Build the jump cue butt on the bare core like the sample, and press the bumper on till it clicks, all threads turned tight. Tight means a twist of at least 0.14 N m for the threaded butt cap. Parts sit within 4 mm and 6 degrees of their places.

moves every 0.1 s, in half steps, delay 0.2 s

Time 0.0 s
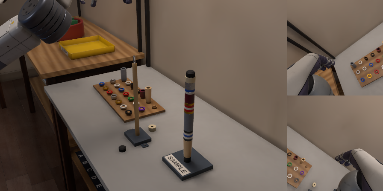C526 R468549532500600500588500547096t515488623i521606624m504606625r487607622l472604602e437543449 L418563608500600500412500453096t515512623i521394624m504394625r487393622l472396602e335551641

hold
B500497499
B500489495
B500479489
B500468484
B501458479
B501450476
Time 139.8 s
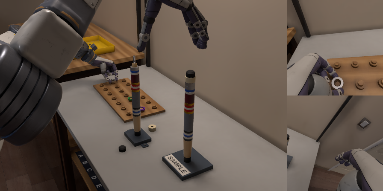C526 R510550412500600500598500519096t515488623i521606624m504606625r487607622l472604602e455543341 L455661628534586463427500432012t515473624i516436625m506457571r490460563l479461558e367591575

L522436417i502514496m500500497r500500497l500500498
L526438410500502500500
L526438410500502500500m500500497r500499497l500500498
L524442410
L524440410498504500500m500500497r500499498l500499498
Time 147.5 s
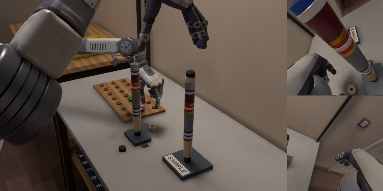C526 R510549411500600500598500519096t515488623i521606624m504606625r487607622l472604602e455543341 L501647522500600500424500565031t515485624i515421626m507457574r490460566l479461559e407601565

L502558501
L500530500
L500510500
L500500500
hold
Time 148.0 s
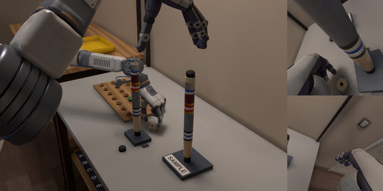C526 R510549411500600500598500519096t515488623i521606624m504606625r487607622l472604602e455543341 L502662523500600500424500565031t515485624i515421626m507457574r490460566l479461559e408606564

hold
L500518500t500488500i500512500
L500534498
L498528499t500489500i500513500
Lt500490500i501513500
L500500502t500490500i500504500
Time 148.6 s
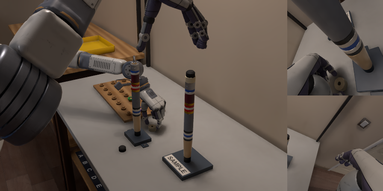C526 R510549411500600500598500519096t515488623i521606624m504606625r487607622l472604602e455543341 L502666522500600500424500565016t515475624i515431626m507457574r490460566l479461559e408608563

Lt501496499i501506498
L500502500t501490496i502512495m500500497r500500497l500499498
L500498500t502486495i503519493l501500497
L500470498t502484495i503517494m500500497r500500497e499484504
L498438499t502482495i503517495m500500497r500500497l501499497e498472509
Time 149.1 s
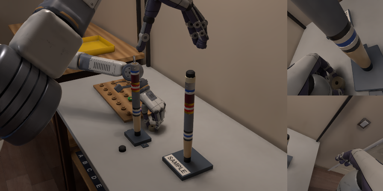C526 R510549411500600500598500519096t515488623i521606624m504606625r487607622l472604602e455543341 L502667522500600500424500565013t515474624i515436625m507457572r490460564l479461558e408608563

L495410497m500500497r500500497l501500498e493458514
L490396494m500500497l500500498e496462511
L488386493m500500497r500499497l500500498e496462509
L486388493e494458510
L486386493m500500497r500499497l500499498
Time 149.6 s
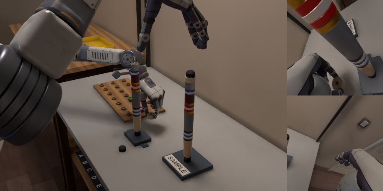C526 R510549411500600500598500519096t515488623i521606624m504606625r487607622l472604602e455543341 L500647522500600500424500565012t515473624i516436625m507456568r490460560l479461554e406599566

L486388493
L488384493m500500497r500499498l500499498
L488388493
L488390493
L488388493m500499499r499499499l500499499e515454492
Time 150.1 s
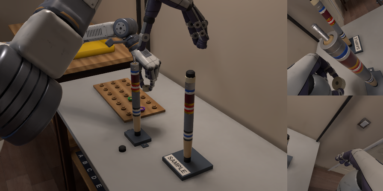C526 R510549411500600500598500519096t515488623i521606624m504606625r487607622l472604602e455543341 L497617520500600500424500565012t515473624i516436625m507456564r490459557l478459552e407589567

L488394493500498500500e513454493
L490406492500494500500e516460490
L495442495500482500500e507470494
L498476499500470500500
L500492500500464500500
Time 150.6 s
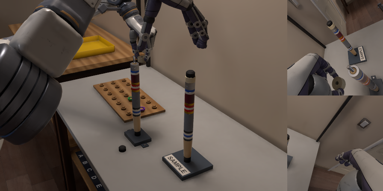C526 R509550411500600500598500519096t515488623i521606624m504606625r487607622l472604602e455543341 L494590518500600500422500563013t515473624i516436625m507455563r490458556l478458550e410579565

L500494500500462500500
L500494500500462500500
L500496498500462500500
L500496498500464500500
L500494500500464500500
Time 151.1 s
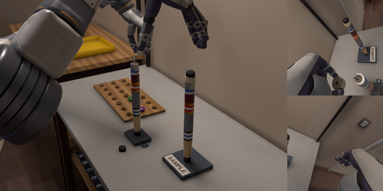C526 R510549411500600500598500519096t515488623i521606624m504606625r487607622l472604602e455543341 L494588518500600500406500534013t515473624i516436625m507455563r489458556l478458550e408576565

L500494500500462500500
L500496498500462500500
L500496498500462500500
L500496498500464500500
L500494498500464500500e510480491
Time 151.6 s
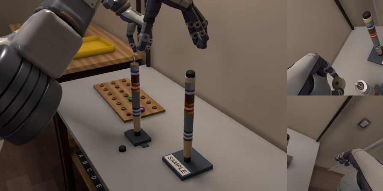C526 R510549411500600500598500519096t515488623i521606624m504606625r487607622l472604602e455543341 L493587517500600500400500500013t515473624i516436625m507455563r489458556l478458550e410573564

L498492499500462500500t503482495r500499500
L498490499500462500500
L500492498500462502500
L500492498500464502500
L499494496502464500500
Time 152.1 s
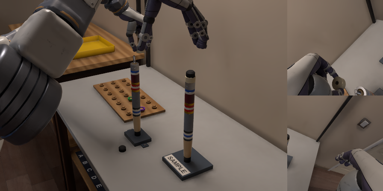C526 R509549411500600500598500519096t515488623i521606624m504606625r487607622l472604602e455543341 L493585517501600500406501467013t516473624i516436625m507455563r490457556l478458550e414569561

L497492497502462500500
L497492497500462500500e516470480
L499494496500462500500e511460479
L499494496500464500500e510460479
L497494497500464502500e511460477
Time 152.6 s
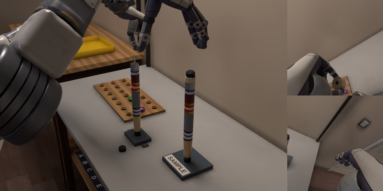C526 R510550411500600500598500519096t515488623i521606624m504606625r487607622l472604602e455543341 L493583516501600500422501437013t516473624i516436625m507455563r490457556l478458550e418563556

L497494497500464502500e511460475
L499496496500464500500e507460476
L499496496500468500500e507464476
L498496499500480500500
hold
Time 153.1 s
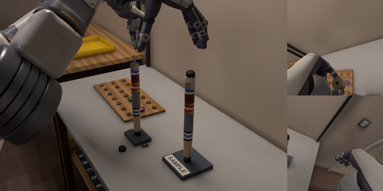C526 R510550411500600500598500519096t515488623i521606624m504606625r487607622l472604602e455543341 L492582516500600500447500415013t516473624i516436625m507455563r490457556l478458550e421552550

hold
hold
hold
L500500498500488500500e502484489
L499498496500476500500e503470479
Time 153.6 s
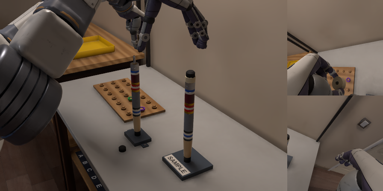C526 R510549412500600500598500519096t515488623i521606624m504606625r487607622l472604602e455543341 L492581515500600500452500412013t516473624i516436625m507455563r490457556l478458550e421552549

L499496494500470500500e504464472
L497498495500470500500e506466472
L497498495500470500500e506468472
L497498497500470500500e505468470
L497498497500470500500e505470468
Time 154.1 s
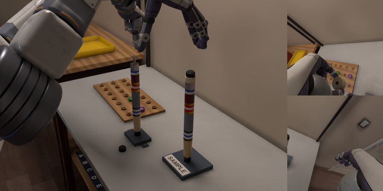C526 R510549411500600500598500519096t515488623i521606624m504606625r487607622l472604602e455543341 L491581514500600500472500404013t516473624i516436625m507455563r490457556l478458550e422543543

L497498495500470500500e505470468
L497498495500470500500e505472468
L497498495500470500500e504472466
L497500495500470500500e504474466
L497498495500468500500e506476466
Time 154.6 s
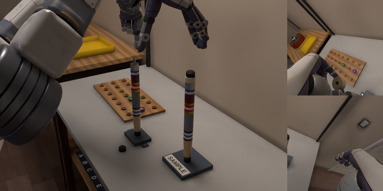C526 R510549411500600500598500519096t515488623i521606624m504606625r487607622l472604602e455543341 L491581513500600500500500400013t516473624i516436625m507455563r490457556l478458550e423536535

L497500495500470500500e506478466
L497500495500470500500e504480466
L497500495500470500500
L497500495500470500500e510490471
L497502495498470500500e507486468
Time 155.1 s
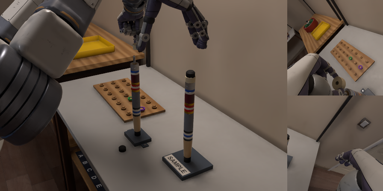C526 R510550411500600500598500519096t515488623i521606624m504606625r487607622l472604602e455543341 L490580512500600500527500404013t516473624i516436625m507455563r490457556l478458550e425531526

L497500495500468500500e506484464
L497500495500470500500e506486466
L497502495500470500500e506488466
L499502496500470500500e507490468
L499502496500470500500e507492468
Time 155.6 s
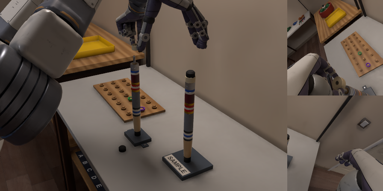C526 R510549411500600500598500519096t515488623i521606624m504606625r487607622l472604602e455543341 L489581510500600500553500415013t516473624i516436625m507455563r490457556l478458550e426527518

L497502497500470500500e507494468
L497504497500472500500e506496472
L497514495500480500500
L496522493500488500500
L497518497e505510511
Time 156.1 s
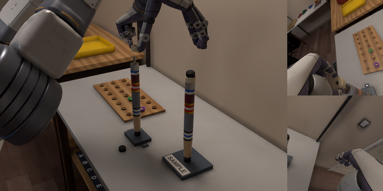C526 R510549411500600500598500519096t515488623i521606624m504606625r487607622l472604602e455543341 L488582509500600501573500432013t516473624i516436625m507455563r490457556l478458550e428526511

hold
hold
hold
hold
L498502499
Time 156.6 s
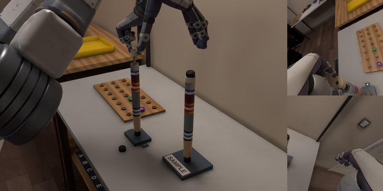C526 R510549411500600500598500519096t515488623i521606624m504606625r487607622l472604602e455543341 L488584509500600500576500435013t516473624i516436625m507455563r490457556l478458550e429527512

L495504497
L495508497
L498510499
L500512500e505512513
L500512500e507514519
L500512500
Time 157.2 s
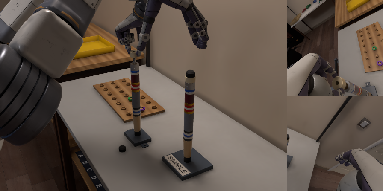C526 R510549411500600500598500519096t515488623i521606624m504606625r487607622l472604602e455543341 L487586508500600501576500435013t516473624i516436625m507455563r490457556l478458550e429528513

L500512500
L500512500
L500510500
L500512500
L500512500
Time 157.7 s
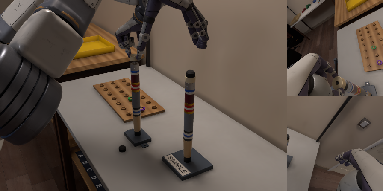C526 R510549411500600500598500519096t515488623i521606624m504606625r487607622l472604602e455543341 L487589508500600501576500434013t516473624i516436626m507455563r490457556l478458550e430530515

L500510500
L500510500t500483495
L500500500
hold
hold
